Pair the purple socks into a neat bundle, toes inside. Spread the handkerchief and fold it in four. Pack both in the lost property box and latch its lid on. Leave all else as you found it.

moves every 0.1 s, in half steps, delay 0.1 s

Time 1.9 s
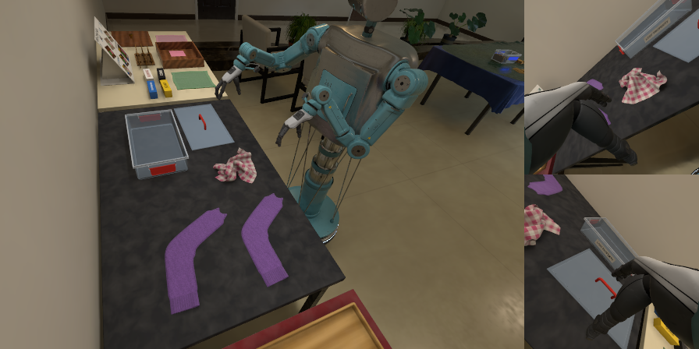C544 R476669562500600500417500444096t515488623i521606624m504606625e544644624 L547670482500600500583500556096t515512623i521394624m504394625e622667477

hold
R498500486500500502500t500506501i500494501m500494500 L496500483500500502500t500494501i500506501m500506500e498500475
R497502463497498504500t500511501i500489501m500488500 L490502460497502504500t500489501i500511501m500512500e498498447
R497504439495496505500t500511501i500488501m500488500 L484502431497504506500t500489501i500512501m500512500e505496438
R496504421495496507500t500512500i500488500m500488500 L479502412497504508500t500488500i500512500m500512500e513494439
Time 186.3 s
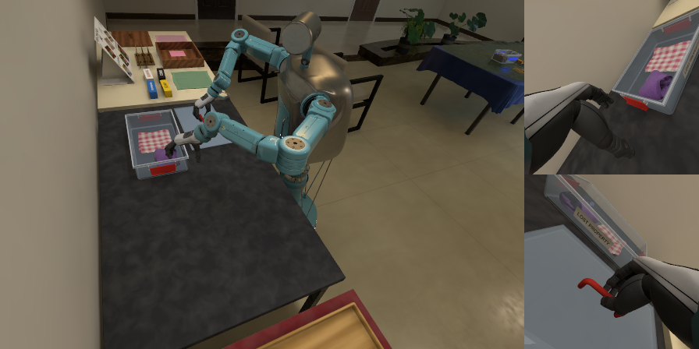C544 R442704555496600498410496457007t515535624i523557625m507557624e484626631 L445675442489599500599511497088t515504625i524401625m506402625e535627402

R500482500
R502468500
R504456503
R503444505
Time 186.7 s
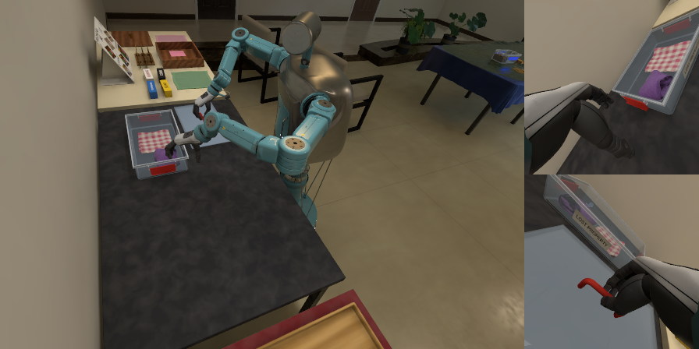C544 R442698555496600498410496456007t515535624i523557625m507557624e486623632 L445675442489599500599511497088t515504625i524401625m506402625e535627402

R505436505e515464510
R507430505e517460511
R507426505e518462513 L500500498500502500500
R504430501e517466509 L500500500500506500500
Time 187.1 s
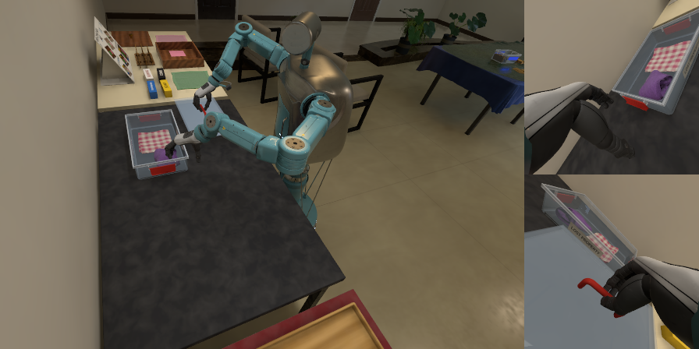C544 R444683556496600498410496457007t515535624i523557625m507557624e489615635 L444675442489599500599511496088t515504625i524401625m506402625e535627402

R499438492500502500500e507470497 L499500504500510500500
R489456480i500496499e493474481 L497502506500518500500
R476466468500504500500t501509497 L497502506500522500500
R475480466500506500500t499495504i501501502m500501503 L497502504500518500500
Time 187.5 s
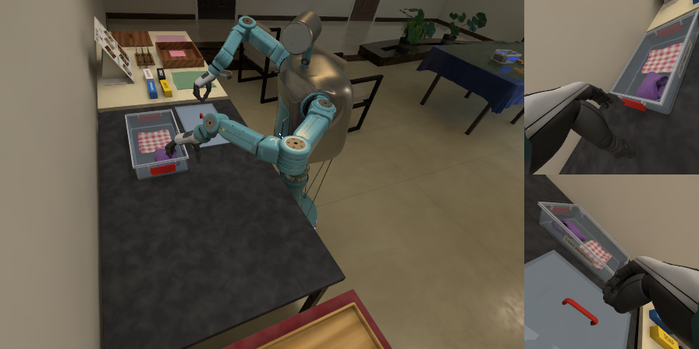C544 R442673554496600498410496458000t516544621i523553624m506552622e489609632 L444675443489599501599511487088t515504625i524401625m506402625e536627402

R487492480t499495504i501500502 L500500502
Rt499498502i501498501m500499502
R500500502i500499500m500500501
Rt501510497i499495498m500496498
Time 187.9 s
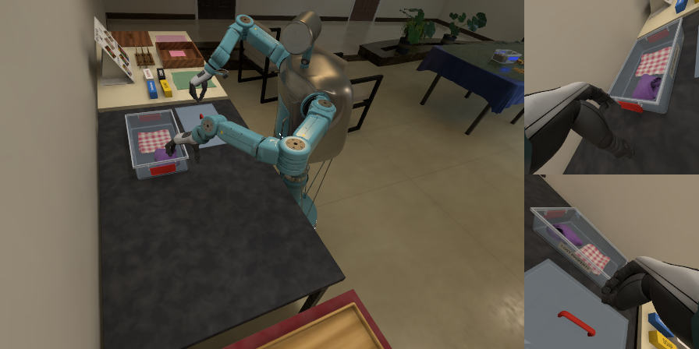C544 R440672550496600498409496460000t515541624i524552626m506552625e487608629 L444675444489599502598511481088t515504625i524401625m506402625e536627401

Rt502515495i498493497m499494497
R502508502t501509497i499497499m500498498
R503520505t500493500i500508500m500509500
R505532509500498500500t500480501i502516500m500515500
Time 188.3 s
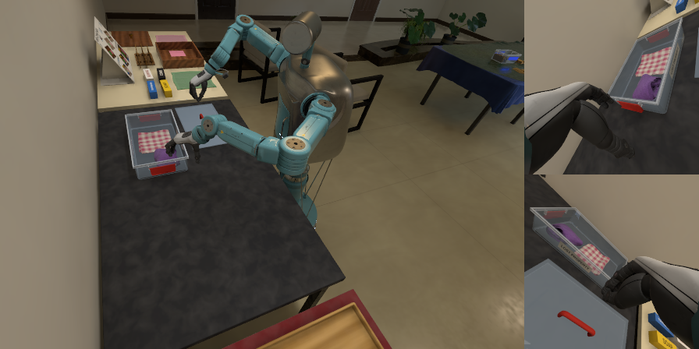C544 R440673550496600498409496460000t515544623i524552625m506552624e487609630 L444675444489599502598511481088t515504625i524401625m506402625e536627401

R506538511t500478501i501518500m500516500
R508542513500498500500t500483501i500514501m500513501
R508546515500498500500
R508548515500498500500i499503500
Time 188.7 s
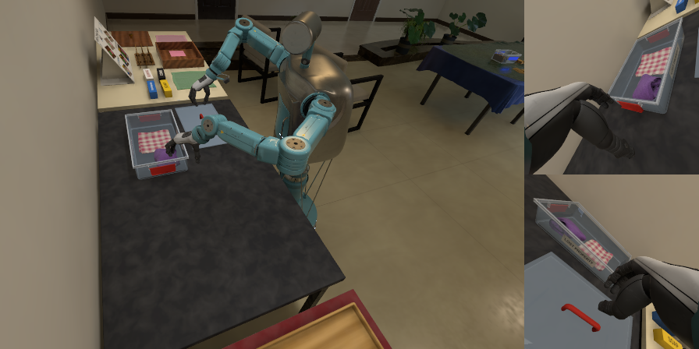C544 R441681553496600498409496458032t515523624i524571626m506570625e487615632 L444675444489599502598511481088t515504625i524401625m506402625e536627401

R506550515500498500500e501522508
R506548513e499520504
R507546509500498500500
R505544507
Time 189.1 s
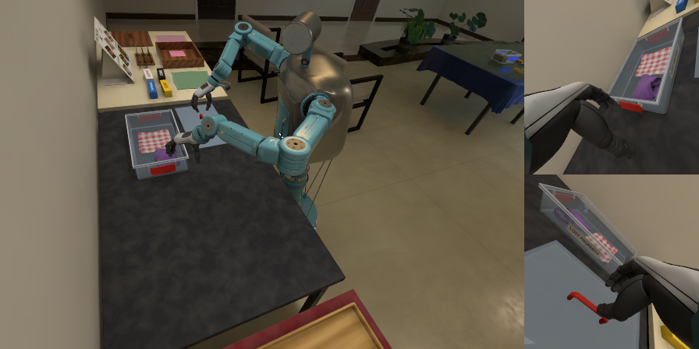C544 R443691556496600498410496457036t515521625i524572625m506572625e487619633 L444675444489599502598511481088t515504625i524401625m506402625e536627401

R501542504
R500538502
R500534500
R500528500
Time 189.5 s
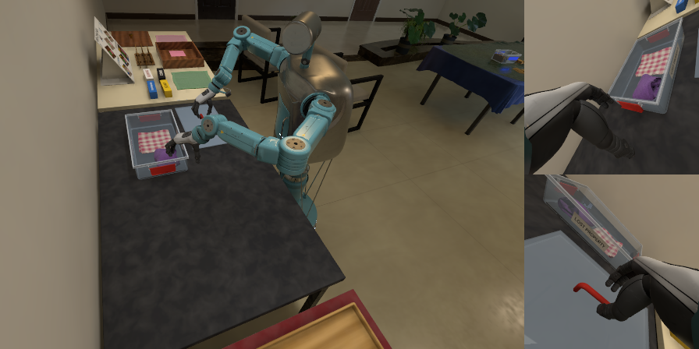C544 R443701556496600498410496457036t515521625i524572625m506572625e486624633 L444675444489599502598511481088t515504625i524401625m506402625e536627401

R500522500
R500514500
hold
hold
